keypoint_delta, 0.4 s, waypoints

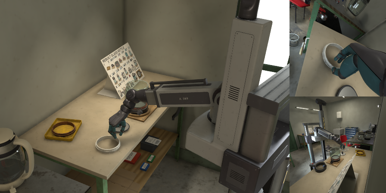R -123 991 1396, 0 100 0, -84 0 -55, 22, tips 15 29 122, 24 66 123, 6 66 123, -8 31 78, -18 32 70. Base. Camera 1041, 1 47 88, 100 -3 0

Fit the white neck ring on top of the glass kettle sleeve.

R500526500489499494509499507t500506500i500494499m500494500r500500500l500500500 B500500500
